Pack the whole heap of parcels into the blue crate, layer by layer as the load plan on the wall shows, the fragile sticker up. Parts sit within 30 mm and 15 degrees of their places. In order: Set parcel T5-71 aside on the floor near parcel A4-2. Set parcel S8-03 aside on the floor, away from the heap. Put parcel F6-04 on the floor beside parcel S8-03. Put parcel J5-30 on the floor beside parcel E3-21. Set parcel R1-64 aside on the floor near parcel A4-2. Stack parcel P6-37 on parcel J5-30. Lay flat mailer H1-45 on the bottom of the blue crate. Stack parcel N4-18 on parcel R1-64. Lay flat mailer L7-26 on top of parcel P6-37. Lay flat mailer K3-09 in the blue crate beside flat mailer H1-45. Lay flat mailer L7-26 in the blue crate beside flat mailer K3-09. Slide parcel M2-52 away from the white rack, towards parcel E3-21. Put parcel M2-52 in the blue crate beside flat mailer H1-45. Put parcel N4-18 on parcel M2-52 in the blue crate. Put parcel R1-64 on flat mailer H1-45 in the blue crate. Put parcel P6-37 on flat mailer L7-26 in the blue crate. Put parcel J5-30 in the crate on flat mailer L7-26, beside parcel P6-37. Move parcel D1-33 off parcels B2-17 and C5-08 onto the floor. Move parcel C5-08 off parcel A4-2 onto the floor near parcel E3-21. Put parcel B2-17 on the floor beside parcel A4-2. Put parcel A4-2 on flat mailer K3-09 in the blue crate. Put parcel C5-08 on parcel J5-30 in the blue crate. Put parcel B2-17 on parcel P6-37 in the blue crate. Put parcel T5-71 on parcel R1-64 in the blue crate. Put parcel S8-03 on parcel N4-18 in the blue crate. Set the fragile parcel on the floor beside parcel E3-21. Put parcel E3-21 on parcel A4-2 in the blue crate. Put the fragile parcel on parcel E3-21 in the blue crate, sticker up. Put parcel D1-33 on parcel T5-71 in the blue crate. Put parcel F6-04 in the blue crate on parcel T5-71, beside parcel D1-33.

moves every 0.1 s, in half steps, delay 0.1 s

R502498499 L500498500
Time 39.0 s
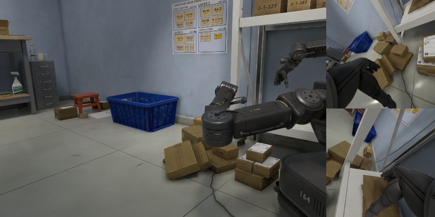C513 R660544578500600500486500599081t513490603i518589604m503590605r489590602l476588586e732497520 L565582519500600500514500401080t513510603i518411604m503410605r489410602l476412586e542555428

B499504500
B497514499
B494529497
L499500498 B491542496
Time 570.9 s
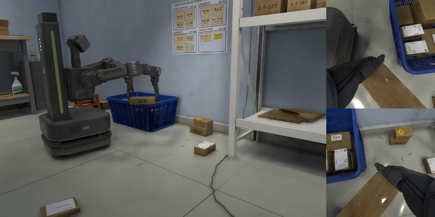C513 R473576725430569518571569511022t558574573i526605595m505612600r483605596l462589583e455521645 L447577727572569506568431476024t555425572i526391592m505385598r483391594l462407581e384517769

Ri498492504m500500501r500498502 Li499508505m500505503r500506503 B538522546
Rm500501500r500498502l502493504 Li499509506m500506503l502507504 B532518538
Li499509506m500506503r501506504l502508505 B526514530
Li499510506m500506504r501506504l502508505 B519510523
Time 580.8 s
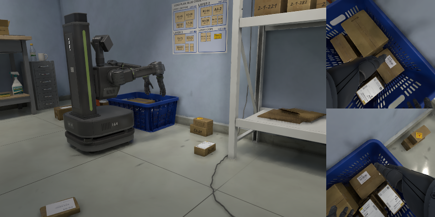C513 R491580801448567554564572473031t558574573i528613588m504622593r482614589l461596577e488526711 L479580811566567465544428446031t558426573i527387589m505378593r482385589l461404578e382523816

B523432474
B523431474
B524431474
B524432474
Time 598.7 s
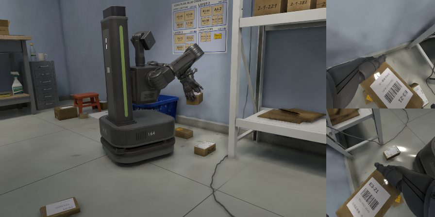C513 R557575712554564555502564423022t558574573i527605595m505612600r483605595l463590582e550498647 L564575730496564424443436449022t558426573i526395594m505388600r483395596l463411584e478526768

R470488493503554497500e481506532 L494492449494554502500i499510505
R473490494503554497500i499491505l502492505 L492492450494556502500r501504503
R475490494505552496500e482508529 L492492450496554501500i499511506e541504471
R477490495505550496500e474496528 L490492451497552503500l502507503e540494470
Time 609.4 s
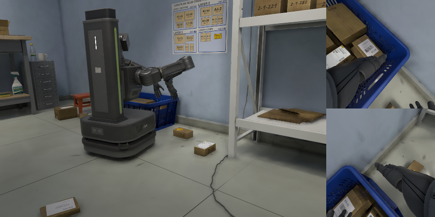C513 R513584771465562570572566478031t558574573i528613589m505622593r482614589l461596577e543517683 L500584783572562469527434430031t558426573i528387589m505378593r482386589l461404578e406513777

R562488376500498500500e531544342 L569484371499498498500
R559488381 L564486377
R550490403 L552488398
R536492427 L540490423e546508474
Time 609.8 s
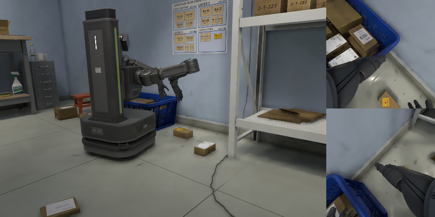C513 R523582752465562570572566478031t558574573i528613589m505622593r482614589l461596577e549522660 L511582763572562470527434430031t558426573i528387589m505378593r482386589l461404578e417512771

R521496457498500501500 L523494454
R509498478
hold
L501498497
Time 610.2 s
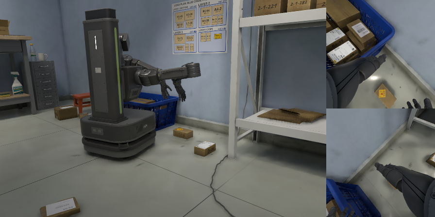C513 R527581743464562570572566478031t558574573i528613589m505622593r482614589l461596577e549527648 L516581754573562470527434430031t558426573i528387589m505378593r482386589l461404578e423513768

hold
hold
hold
B496493500
B488481501
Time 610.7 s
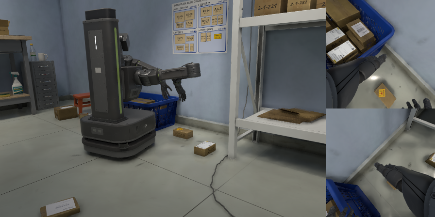C513 R528581743464562570572566478031t558574573i528613589m505622593r482614589l461596577e549527647 L516581753573562470527434430031t558426573i528387589m505378593r482386589l461404578e423513768

R501498497 B479467502
B473458503
B471454503
B473456503
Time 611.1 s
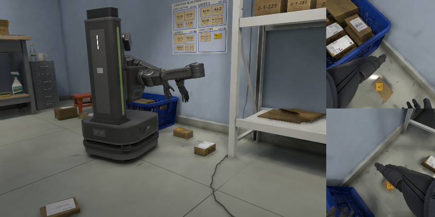C513 R534581731464562570572566478031t558574573i528613589m505622593r482614589l461596577e555527636 L523581742573562470527434430031t558426573i528387589m505378593r482386589l461404578e429513756

B478464502
B485476502
hold
hold
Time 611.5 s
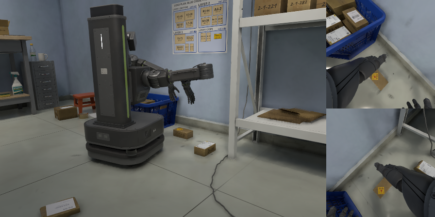C513 R543581716463562570572566479031t558574573i528613589m505622593r482614589l461596577e565527621 L531581727573562471528434430031t558426573i528387589m505378593r482386589l461404578e438513740

hold
hold
hold
hold
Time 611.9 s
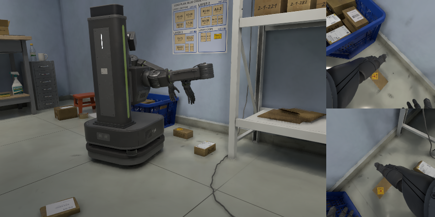C513 R543581716464562569572566479031t558574573i528613589m505622593r482614589l461596577e565527621 L531581727573562471528434431031t558426573i528387589m505378593r482386589l461404578e438513740

R498502501 L498502501
R497524499 L497524499e501532510
R496550499e503522508 L496550499e503550516
R497570499 L497570499e506568517
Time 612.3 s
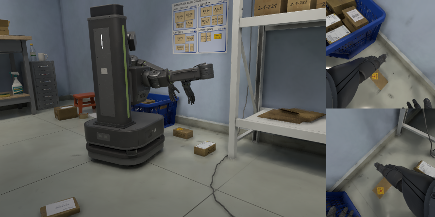C513 R543582716464562569572566479031t558574573i528613589m505622593r482614589l461596577e565527621 L531582727573562471528434431031t558426573i528387589m505378593r482386589l461404578e438514740

R497580499 L497582499500500500500e506580517
R497596499 L497598499e507598515
R497614499e504544526 L497614499e506612513
R499628498e507550534 L497630499e502632506
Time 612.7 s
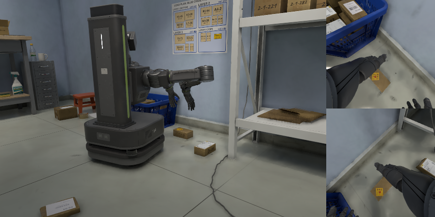C513 R542596716463562569572566479031t558574573i528613589m505622593r482614589l461596577e565531623 L531595727573562470528434431031t558426573i528387589m505378593r482386589l461404578e439525743

R499636498e503552539 L497636499e499638498
R499634498e498548545 L497634499e497634491
R497626499e499554542 L497626499e494630481
R497602497e498552530 L497602499e493606479
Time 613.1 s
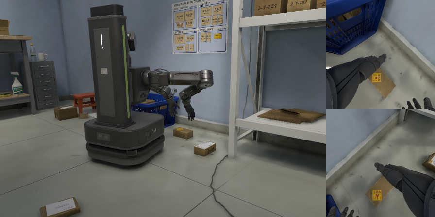C513 R542616716463562569572566479031t558574573i527613589m505622593r482614589l461596577e566539629 L531616727573562470528434431031t558426573i528387589m505378593r482386589l461404578e439545743

R499574496 L497576499e492582482
R499542498 L498544501e494552487
hold
R500506500
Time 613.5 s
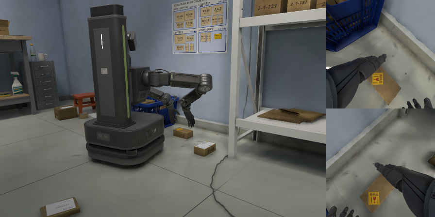C513 R542628716463562569572566479031t558574573i527613589m505622593r482614589l461596577e566545633 L531628726573562470528434431031t558426573i528387589m505378593r482386589l461404577e438559741

hold
hold
hold
R498522501 L500522500
R498546501 L500546500e496546480
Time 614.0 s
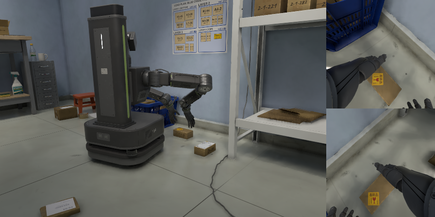C513 R542628716464562569572566479031t558574573i527613589m505622593r482614589l461596577e566546633 L531628727573562470528434431031t558426573i528387589m505378593r482386589l461404578e437561740

R497560499 L499560498e493566473
R499558498 L499560498e490572470
R499558498 L497558499500500500500e489568468
R500558500 L498558501e490564465
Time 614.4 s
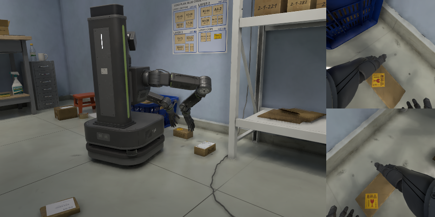C513 R542637716463562569572566479031t558574573i527613589m505622593r482614589l461596577e565550636 L531637726573562470528434431031t558426573i528387589m505378593r482386589l461404578e437568737

R500556500 L498556501e492560465
R500550500m500499500 L498552501i500499499r500499499e495554466
R500536500 L498538501i499500500r500501500e497538473
R498522501i500497502m500497502r500496503l500498502 L499524498i500502502m500503502r500502501l500502502e500524481
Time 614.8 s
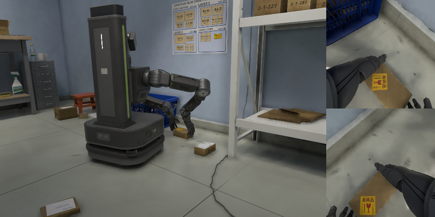C513 R542646716463562569572566479030t558574573i527613589m505621593r482614589l461596577e564554639 L531645727573562470528434431031t558426573i528387589m505378593r482385589l461404578e435578732

R495510504i500499501m500497503r500498502l500499501 L504510494i500501500m500501501r500501501l500501500
R490502508i499497502m500495505r500496503l500498501 L508504491i500501501m500502502r500503503l500501501
R489500510t499500500i499494504m500492506r501493505l501497502 L511500490t498498500i499503502m500506504r501506505l501503502
R491498510i499491506m500490507r501490506l502495504 L509498490t497497499i499507506m500509507r501509506l502506505
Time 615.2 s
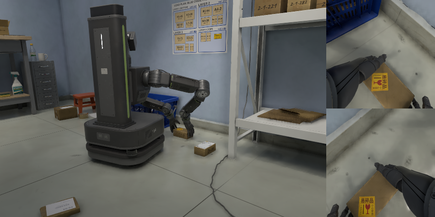C513 R541648717463562569572566479027t558574573i527610591m505617597r482610592l461594579e563556641 L531648726573562470528434431029t558426573i527388590m505380595r482388591l461405578e436581730

R494498506t499501500i499491506m500491505r501491506l502494505 L506498494t496497499i499508506m500510507r501509505l502506505
Rt501499500i500498502m500499500r500499501l501497502 Lt498499499i499508505m500510506r501509505l502506504
R493498504503500501500 Lt498499499i499505503m500508504r501509505
Rl500498501 Lt498499499i499505503r501509505
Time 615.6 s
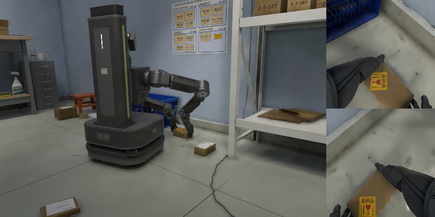C513 R541648717464563569573565478024t557574573i527607593m505614599r483607595l462592581e563557642 L532648726572563471529434430020t554423572i527394594m505388600r483394595l462410582e437581729

Ri499497502 Lt504503501i500501500m500499499r500499500l500501500
Ri499496503m500498502r500497502l501496503 Lm500498499r500498499l499500500
R493496504i499495503m500497502l501495503 L506494494m500498499
R495484504i500495503m500497502r500496502l501495503 L504482494l501502501
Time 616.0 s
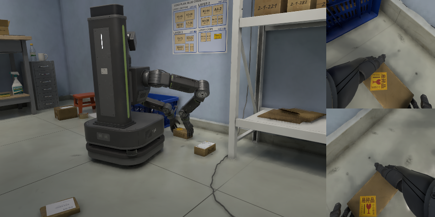C513 R541648717464563569573565478025t558573573i526608593m505614599r483608594l462592581e563557642 L532648725572563471529434430024t557426572i527392593m505386599r482392594l461408581e437581729

R495466504i500495503l501495503 L504466494l501503502
R496438506i500495503m500498502l501495503 L504438494i500504503m500502501r501503502l501504503
R495412504i500495503m500498502r501497502 L504414494i500505504m500503502
R496390506i499495503l501495503e513444470 L505390496r501504503l501505504
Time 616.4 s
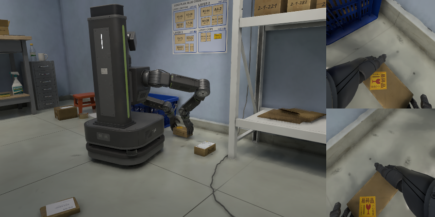C513 R541643717465563569573565478024t558573573i527607594m505613599r483607595l462591582e563555640 L532643725572563471529434430025t557426572i527392592m505385598r483391594l462408580e436579730

R495376504i499495503m500497501e513436464 L506376494i499506504m500503502r501504503l502506504
R493370504 L504370494i499506504m500503502r501504503
R493368504i500495503r500497502l501495503 L506366494i499506504m500503502r501504503l502506504
R491364505i500494503 L506362494i499506504m500503502r501504502e506422536
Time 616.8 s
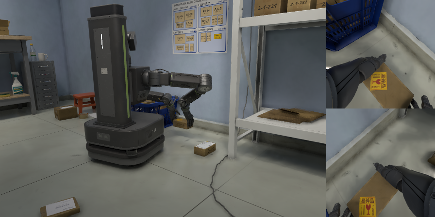C513 R541625717465563569573565478024t558573573i526606594m505613599r483607595l462590582e565546635 L532625726572563471529435430024t557426572i527393593m505386599r483393595l462409582e435572736

R492358507l501494504 L506356494i499507504r501504502l501506504e511398539
R491354505 L506352492m500503502r501504502e511372539
R492354507 L504352492l502507504e511356532
R487360513i499494504 L499358498e504362524
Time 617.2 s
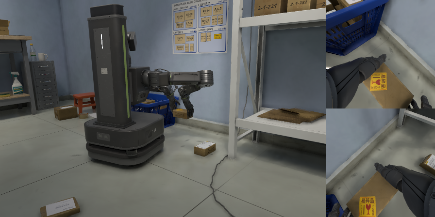C513 R541604717465563569573565477024t558573573i527606593m505613599r483607595l462590582e566538628 L532604726572563471529435430023t557426572i526394594m505387600r483393595l462409582e436558742

R479372524m500498502 L493372511r500504503e490388520
R464398550r501496503 L477398537l502507503
R448428577 L462428563
R434454600i500493504l502493504e490462621 L447454587i499507503
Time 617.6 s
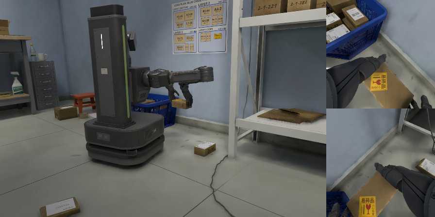C513 R539586721465563569573565478024t558573573i526607593m505613600r483607595l462591582e566532627 L530586729572563471529435430023t557426572i526394594m505387600r483393595l462410582e435539746

R425470616 L438470603r501504502
R419478624i500492505 L432478611l501506504
R416482627 L431482614r501504502
R414484628 L429484617
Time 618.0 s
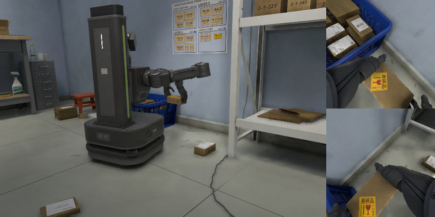C513 R529581737465563569573565478024t558573573i527606594m505613600r483606596l462590582e564527646 L520581746572563471529435430022t557426572i526395594m505387600r483394595l462410582e423536752

R414486628i499493504r501496502l501493503 L429486617i499506504m500502501
R415484630e431492633 L429486617
R415484630r500497501e424494625 L429486617
R415484630i499493504e412496622 L429486617l502506504
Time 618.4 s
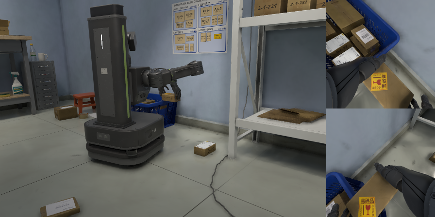C513 R518580756465563569573565478023t558573573i526606594m505612600r483606596l462589582e556525667 L509579765572563471529435430023t557426572i526394594m505387600r483394595l462410582e410536756

R414484628l501493504 L429486617
R414484628m500499500 L429486617i499507505
R414484628 L429486617
R416486625 L433486613
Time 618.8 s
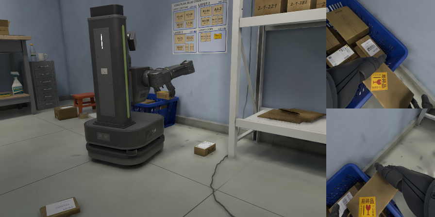C513 R507578775465564569573565478023t558573573i526606594m505612600r483606595l462590582e543524685 L497578784572563471529435430023t557426572i526394594m505387600r483394595l462410583e401537757

R419486618 L436488606i499508504
R433488596 L448488585l502507503
R448490572r501498502l502493504 L463490561
R465494546 L482492534
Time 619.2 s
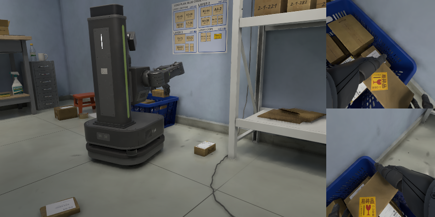C513 R496576792464564568573565478023t558573573i526606594m505612600r483606595l462590582e526527698 L487576800572563471529434430023t557426572i526394594m505387600r483394595l463411583e397537757

hold
L504496501r500503502l501505503
R489496506
Rm500500501l502493505
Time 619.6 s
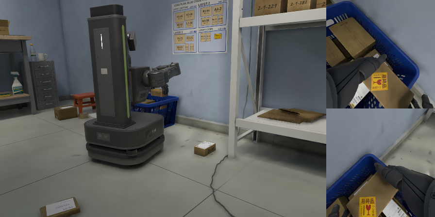C513 R494576796465563569573565478023t558573573i526606594m505612600r483606595l462590582e519528701 L484576804572563471529435430023t557426572i526394594m505387600r483394595l462411582e397537757

Li499508505
hold
Ri500492503m500499500 B501501500
Rr501497501 B502502500
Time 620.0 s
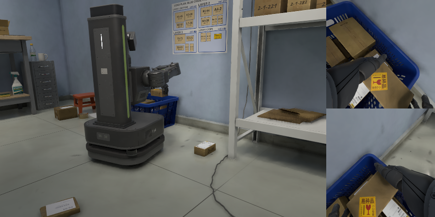C513 R494576796465563569573565478024t558573573i526606594m505613600r483606595l462590583e519528701 L484576804572563471529435430023t557426572i526394594m505387600r483394595l462410582e397537757

B503503500
Ri500493504l502492504 B503504500
Rr500498501 Lm499501501r501503501 B504505499
Rl502492503 B505506499
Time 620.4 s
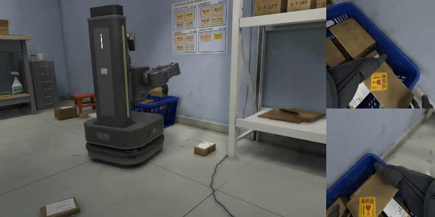C513 R493576797465563569573565478023t558573573i527605594m505613600r483606595l462590583e519528703 L484576806572563471529435430023t557426572i527394594m505387600r483394595l462410582e396537758

B506507500
Lr500503502 B507507500
Rl501493504 Li499509504 B507507500
Ri499493505 Lm500502501 B507508499
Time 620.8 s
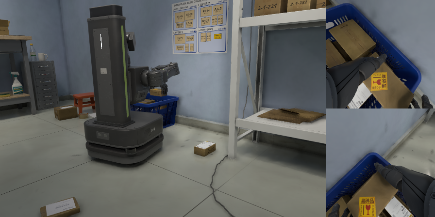C513 R492576801465563569573565478023t558573573i527605594m505613600r483606595l463589582e518528706 L483576810572563471529435430023t557426572i526394594m504387600r483394595l462410582e395537762

B507508499
B507508499
Lm500501501l502505504 B507507500
Ri500493504 B506507500
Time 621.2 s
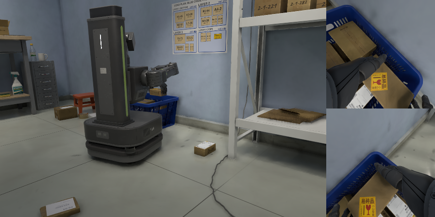C513 R491576805465563569573565478024t558573573i526606594m505613600r483606595l462590582e516528710 L481576814572563471529435430022t557426572i526395594m504387600r483394595l462411582e394537766

Rr501498502 B506506500
B505505500
Li499508505 B504504500
Rr500498502 B503504500
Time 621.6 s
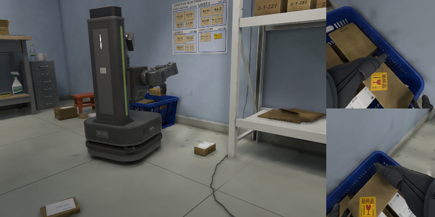C513 R490576808465563569573565478024t558573573i526606594m505613600r483606595l462590582e515528713 L480576817572563471529435430023t557426572i526394594m505387600r483394595l462410583e393537769

Ll501506503
Rl502492505 Li499509505
Lm500502500 B501501499
Ll502506503 B502502499
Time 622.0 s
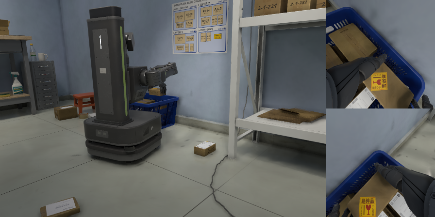C513 R489576809465563569573565478024t558573573i526606594m505613600r483607596l462590582e515528714 L480576818572563471529435430023t557426572i526394594m505387600r483394595l462410583e392537770

Rr501498501 Lr501502502 B503503500
B504505500
Rl502492504 B506506500
R493498504r500498501 Lr500503502l501506503 B507507499
